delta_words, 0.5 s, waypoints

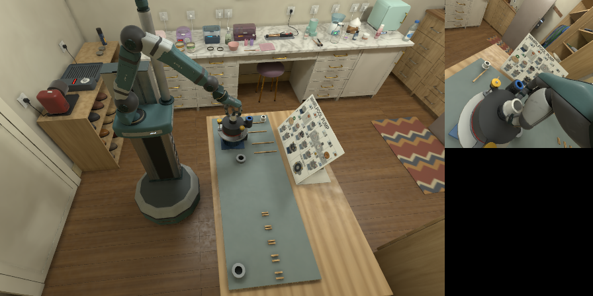R 56 815 881, 0 100 0, 100 0 -2, 22, tips 15 21 124, 15 73 125, 7 44 73. Base. Camera 1921, 0 78 63, 100 0 0

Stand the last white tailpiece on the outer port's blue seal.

R right 38 up 26 away 29 ccw 3 open 1t500500500i500501500m500500501
